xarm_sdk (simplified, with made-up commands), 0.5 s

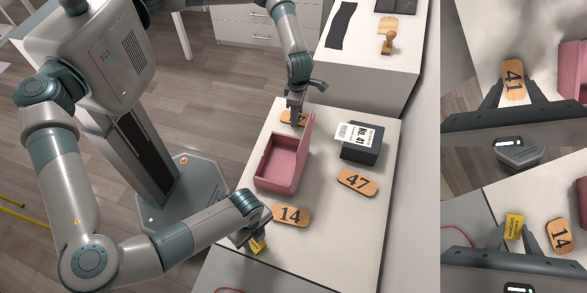R 590 -264 19, 0 0 -100, 46 89 0, 44. L 581 241 16, 0 0 -100, 0 -100 0, 57. Base. Camera 754 -502 930, -36 47 -81, 90 39 -17
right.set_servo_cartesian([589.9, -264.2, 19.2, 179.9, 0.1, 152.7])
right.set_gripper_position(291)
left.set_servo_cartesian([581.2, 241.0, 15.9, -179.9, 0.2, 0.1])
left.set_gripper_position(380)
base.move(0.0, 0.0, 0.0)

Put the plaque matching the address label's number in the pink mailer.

right.set_servo_cartesian([590.1, -264.7, 48.7, 180.0, 0.0, 148.5])
right.set_gripper_position(277)
left.set_servo_cartesian([581.3, 240.6, 48.5, -179.9, 0.3, -3.5])
left.set_gripper_position(341)
base.move(0.0, 0.1, 0.0)
